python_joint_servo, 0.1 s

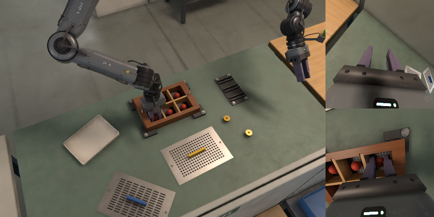R joints 50 50 -89 107 -57 -41 -46, 387 -229 25, 21 0 -98, 0 -100 0, 25. L joints 20 66 -39 113 -24 -39 -67, 564 349 208, 77 -3 -64, 25 -90 35, 42. Torso joints 576. Base. Camera 994 -465 1087, -50 22 -84, 41 91 0
right.servo_j([0.876, 0.878, -1.551, 1.876, -0.989, -0.719, -0.804])
right.gripper.move(0.025)
left.servo_j([0.350, 1.160, -0.679, 1.964, -0.417, -0.685, -1.174])
left.gripper.move(0.042)
torso.move(0.576)
base.move(0.000, 0.000, 0.000)

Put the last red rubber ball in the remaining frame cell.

right.servo_j([0.876, 0.879, -1.551, 1.876, -0.989, -0.720, -0.804])
right.gripper.move(0.040)
